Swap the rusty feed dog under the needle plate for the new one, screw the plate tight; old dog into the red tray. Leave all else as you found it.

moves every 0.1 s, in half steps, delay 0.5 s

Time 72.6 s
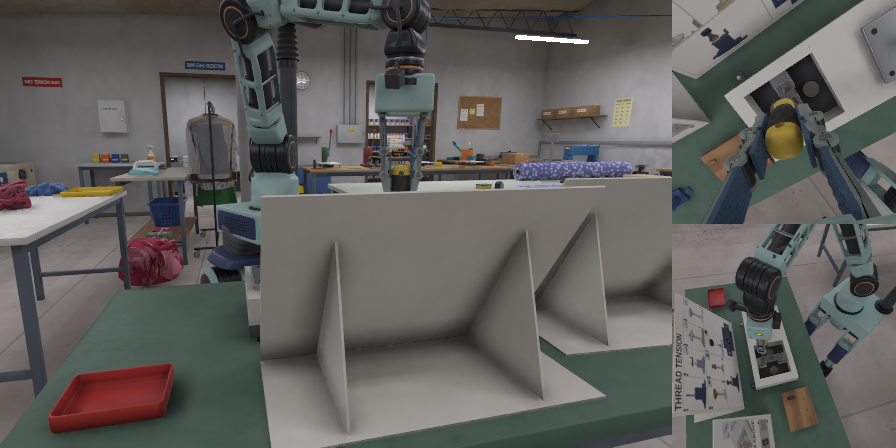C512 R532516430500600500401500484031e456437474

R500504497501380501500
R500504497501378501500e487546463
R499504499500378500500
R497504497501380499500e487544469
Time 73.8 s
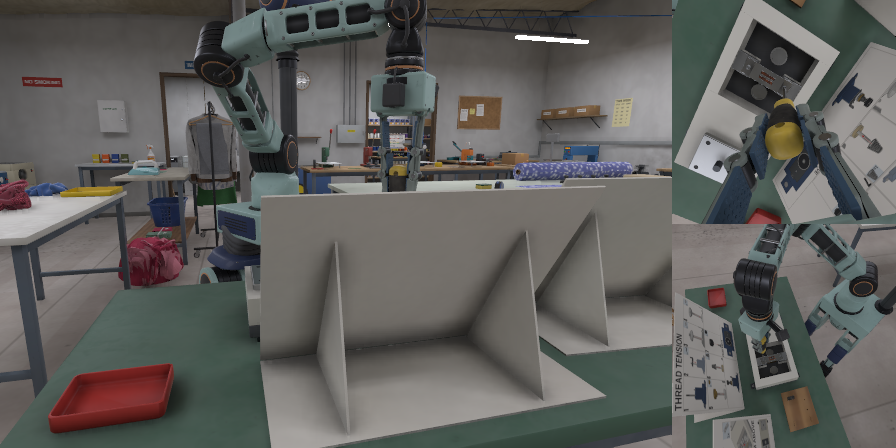C512 R532516430499600500592501460031e449460455

R500500503500618500500e502460528
R500498503499618499500
R500500500499618499500e506462530
R500500500500618500500
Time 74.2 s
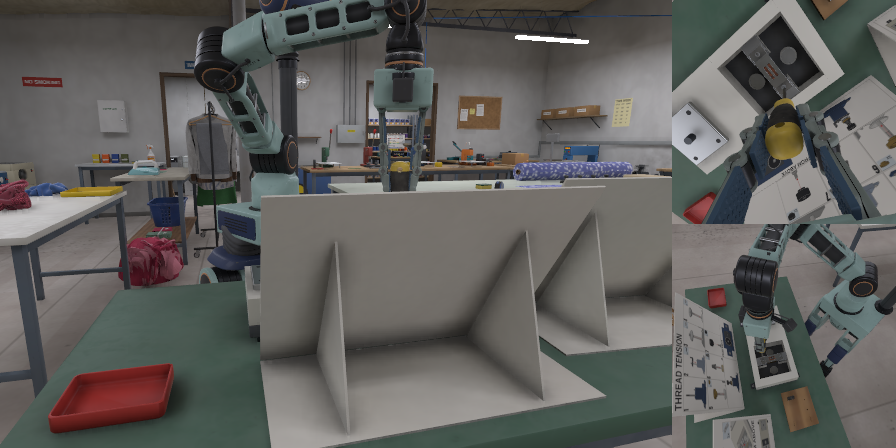C512 R532514430500600500597500476031e449460454

R500500500500618500500e513462531
R501498501500620500500
R501498501500620500500e518464533
R501498499499620499500
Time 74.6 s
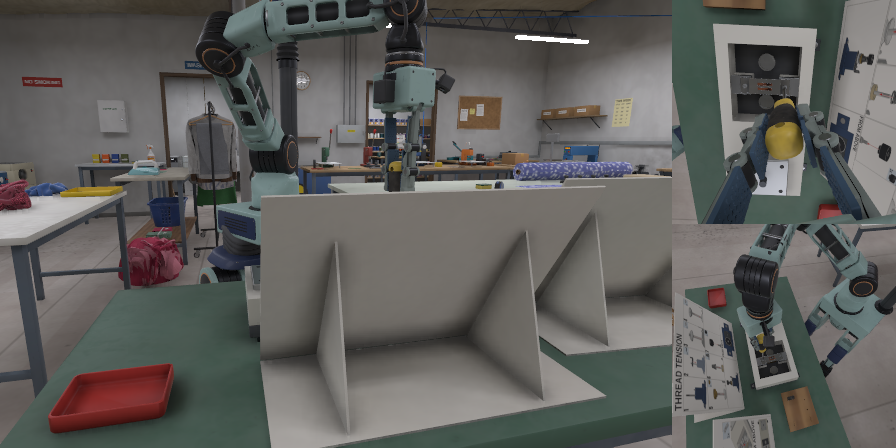C512 R532515430500600500543500410031e449452460

R501500499497620500500e520468536
R500500500500618500500
R500500500500620500500
R500498500500618500500e523474530
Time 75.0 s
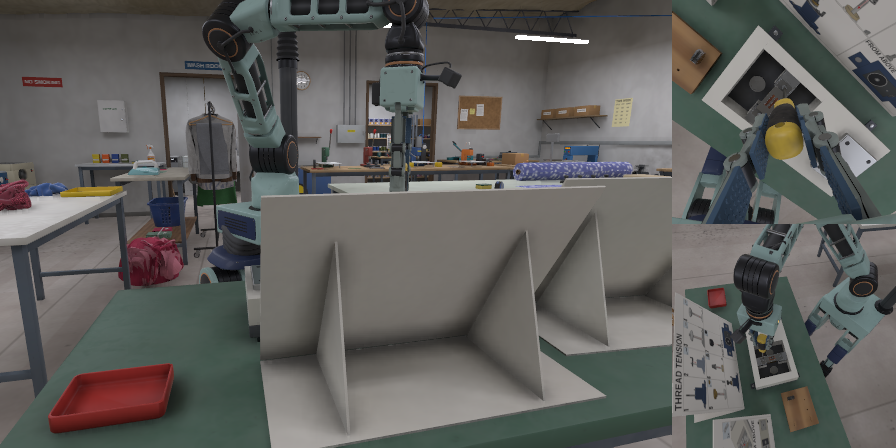C512 R532515430500600500457500410031e452443467

R500498500497620500500
R500500497497620500500e523482527
R500500500500618500500
R499500499500620500500
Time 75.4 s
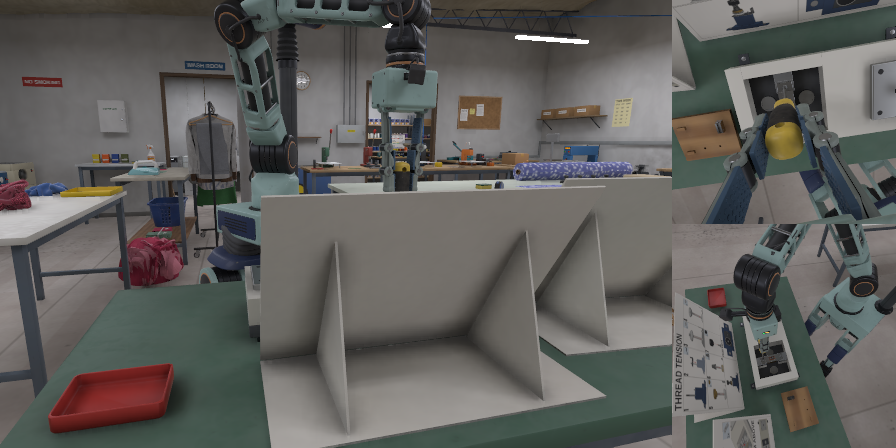C512 R532515430500600500403500477031e457436475

R499498499497620500500e519486523
R500498500497618500500
R499500499499610499500
R500500500500568500500
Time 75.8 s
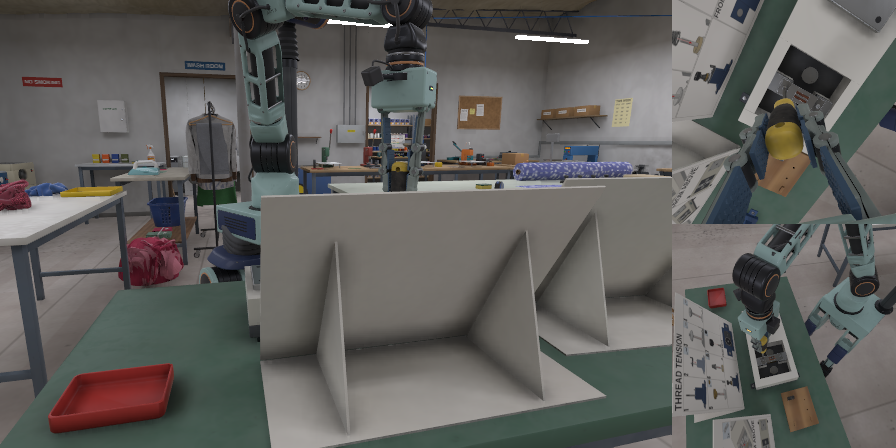C512 R532515430500600500421500562031e462431481

hold
R500500500500504500500
R500500500
hold
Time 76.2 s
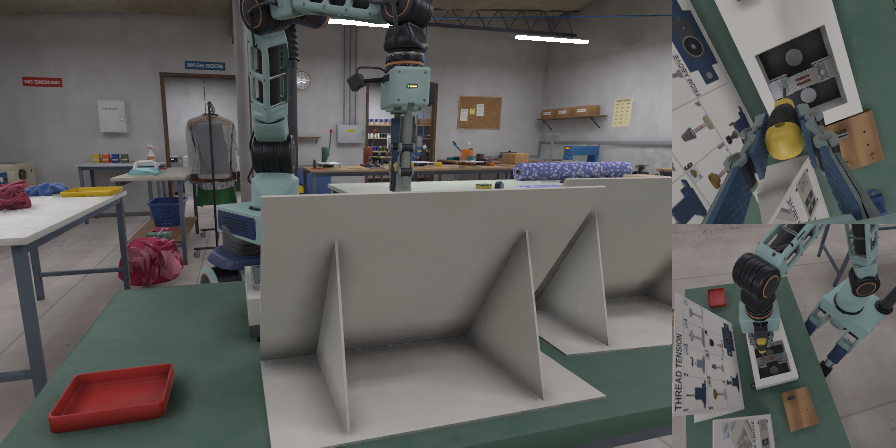C512 R532515430500600500509500600031e468428487

R500508500
R500516500500492500500
R500512500500450500500e488508484
R500504500500406500500e481510480
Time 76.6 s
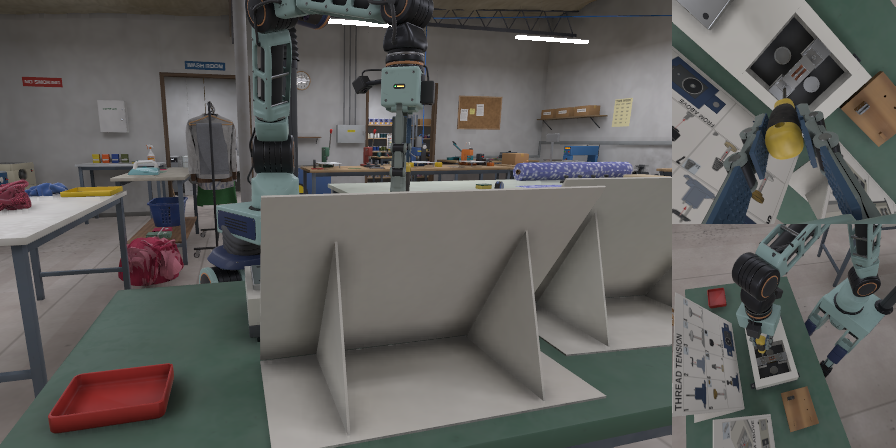C512 R532515430500600500529500596031e469428488

R500504500501384499500
R500504500501380499500e477514475
R500504500500378500500
R500504500503380500500e475518471
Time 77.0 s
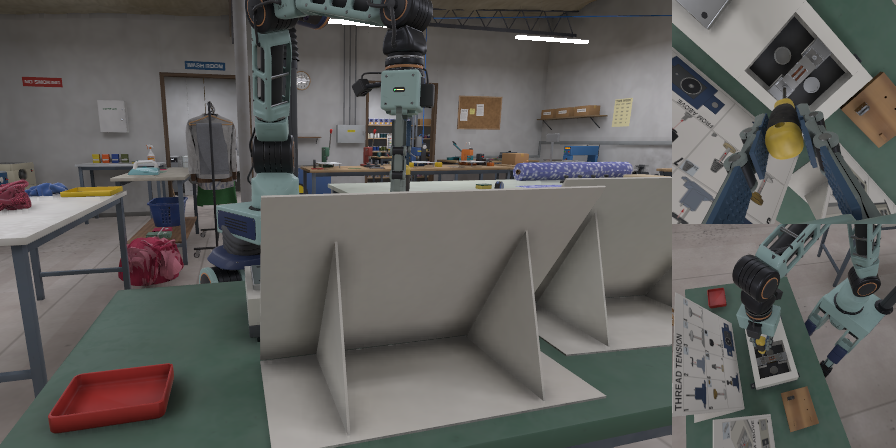C512 R532516430500600500527500596031e469428487

R500504500503380500500
R500504500501380499500e471524467
R497504500501380499500
R499504499501380499500e471528464
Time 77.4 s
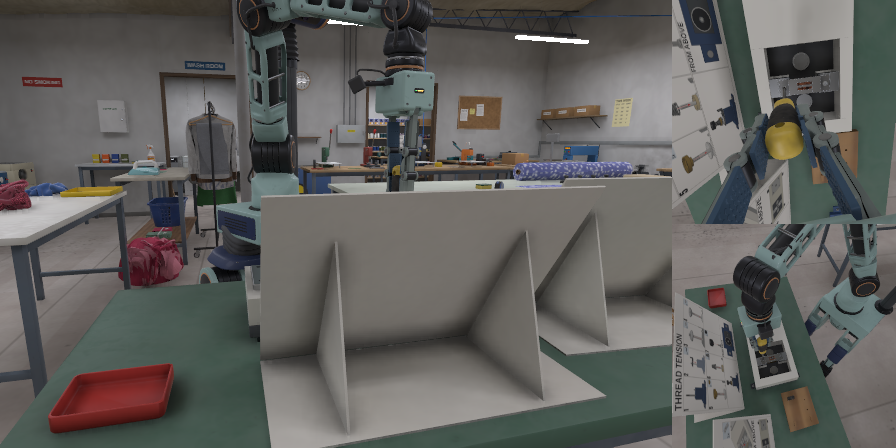C512 R532516430500600500452500587031e464430483

R499504499500378500500
R499504499500380500500e475536463
R499504499500378500500
R499504499501378499500e477540461
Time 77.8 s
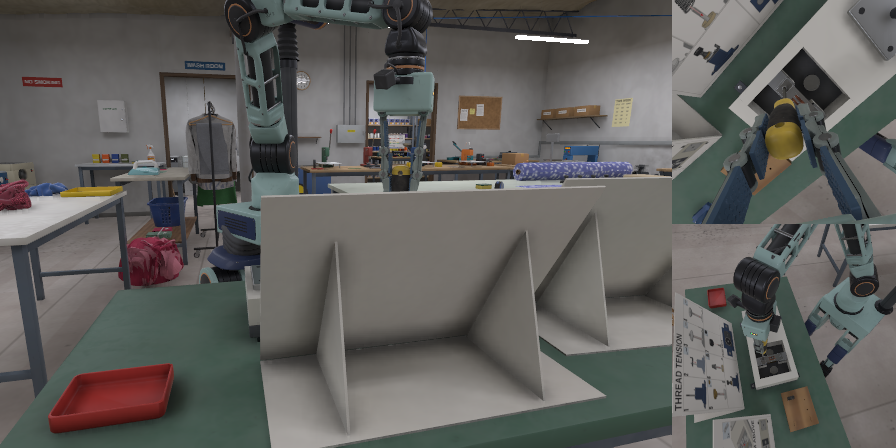C512 R532516430500600500400500507031e458435476

R499504499501380499500
R499504499500380500500e481544463
R500504497500380500500
R499504496501380499500
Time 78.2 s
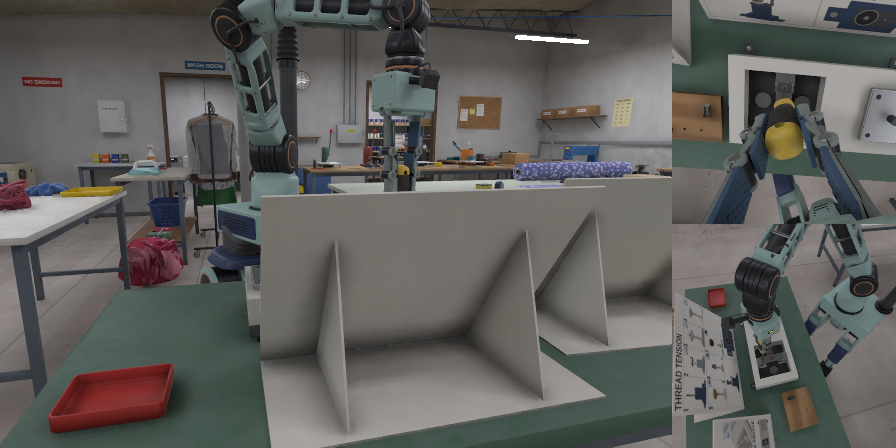C512 R532516430500600500425500434031e454440470

R500504497501380499500e489544469
R500504497500380500500
R501504499500380500500e494546470
R500502497501386499500
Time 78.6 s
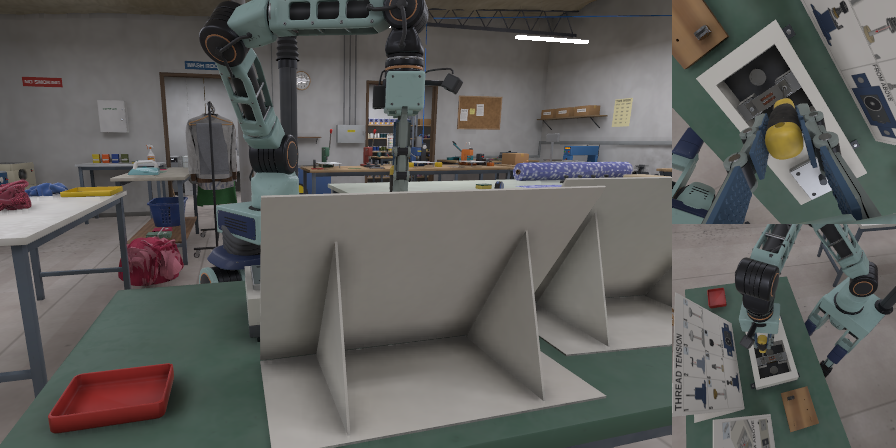C512 R532516430499600500505500400031e450448463

R500494497501428499500
R499486499500484497500
R500486500499546499500
R499494501499594499500e500470520
